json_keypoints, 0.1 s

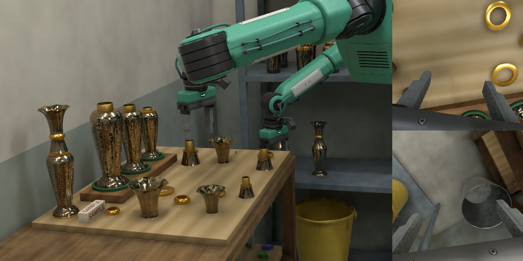R 561 -126 746, 0 0 -100, 0 100 0, 110. L 445 382 979, 1 0 -100, -1 100 0, 76. Base. Camera -692 1599 1394, 67 -71 -24, -74 -67 -6
{"right": {"points": [560.6, -126.7, 866.3, 561.0, -191.5, 746.1, 560.5, -61.5, 746.4]}, "left": {"points": [444.4, 382.2, 1099.4, 444.8, 430.5, 979.4, 445.7, 334.0, 979.4]}, "base": [0.0, 0.0, 0.000]}

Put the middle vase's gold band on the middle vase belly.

{"right": {"points": [560.6, -126.9, 866.3, 560.9, -191.7, 746.2, 560.4, -61.7, 746.4]}, "left": {"points": [402.3, 401.7, 1075.5, 402.3, 449.9, 955.5, 403.2, 353.5, 955.5]}, "base": [0.0, -0.2, 0.000]}
